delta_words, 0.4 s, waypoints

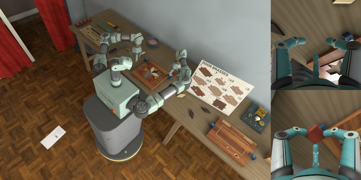R 404 1109 946, -1 100 -1, -92 0 39, 48, tips 0 -33 138, 26 15 133, -28 16 134. L 50 1111 1145, -5 100 3, 82 3 57, 61, tips 0 39 141, 33 -19 141, -33 -19 141. Base. Camera 1995, 4 83 56, 100 -4 0

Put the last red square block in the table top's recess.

R left 36 down 1 away 10 ccw 21 close 15t500507497i493497498m510495495 L left 20 down 1 away 48 ccw 17 tipright 1 open 1t500500500i499500500m500500500 B500500500
